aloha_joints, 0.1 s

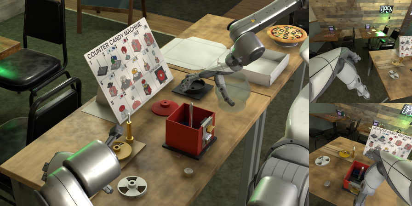R joints 115 91 -123 129 -110 30 -101, 486 -236 204, -3 37 -93, 100 1 -3, 104, tips 6 -38 117, 25 142 112, 7 142 112, -11 143 109. L joints -3 78 43 104 -78 85 -148, 443 449 392, 8 -54 -84, -99 -14 0, 104, tips 9 10 133, 25 -112 135, 6 -113 135, -11 -113 131. Torso joints 655. Base. Camera -109 1046 1092, 45 -71 -54, -85 -53 0
[-0.046, 1.365, 0.748, 1.820, -1.363, 1.492, -2.584, 1.00, 0.009, 0.010, 0.133, 0.025, -0.112, 0.135, 0.006, -0.113, 0.135, -0.011, -0.113, 0.131, 2.000, 1.595, -2.151, 2.260, -1.920, 0.524, -1.765, 1.00, 0.006, -0.038, 0.117, 0.025, 0.142, 0.112, 0.007, 0.142, 0.112, -0.011, 0.143, 0.109, 0.655, 0.000, 0.000, 0.000]

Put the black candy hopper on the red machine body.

[-0.046, 1.365, 0.749, 1.820, -1.364, 1.492, -2.585, 1.00, 0.009, 0.010, 0.133, 0.025, -0.112, 0.135, 0.006, -0.113, 0.135, -0.011, -0.113, 0.131, 1.999, 1.596, -2.150, 2.258, -1.924, 0.528, -1.758, 1.00, 0.006, -0.032, 0.123, 0.025, 0.139, 0.116, 0.007, 0.140, 0.116, -0.011, 0.139, 0.112, 0.655, 0.000, 0.000, 0.000]
